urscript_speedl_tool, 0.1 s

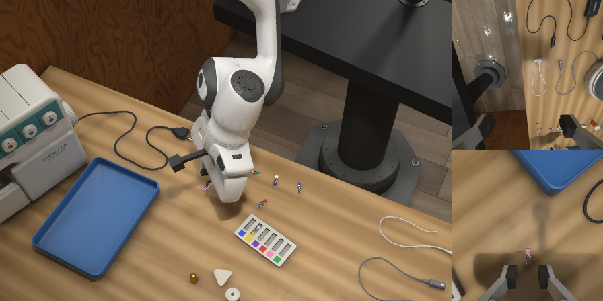R -111 1096 678, -35 93 -14, -38 0 93, 26. L 405 911 548, -3 100 -1, -53 -2 -85, 80. Camera 1141, -5 83 56, 100 6 0

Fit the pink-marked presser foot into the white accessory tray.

speedl(in_tool([0.004, 0.001, 0.004, 0.00, 0.00, 0.00]), a=5) # right
rq_move(173) # right
speedl(in_tool([0.000, 0.000, 0.000, 0.00, 0.00, 0.00]), a=5) # left
rq_move(0) # left
